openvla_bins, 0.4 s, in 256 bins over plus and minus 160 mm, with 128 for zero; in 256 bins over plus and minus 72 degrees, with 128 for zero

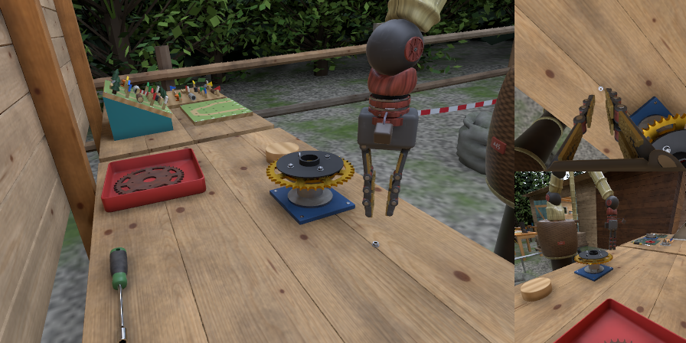R 232 60 642, 7 91 41, -93 -9 36, 22. Base. Camera 435, -8 -91 -41

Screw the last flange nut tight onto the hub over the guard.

130 153 140 128 128 128 43 128 128 128
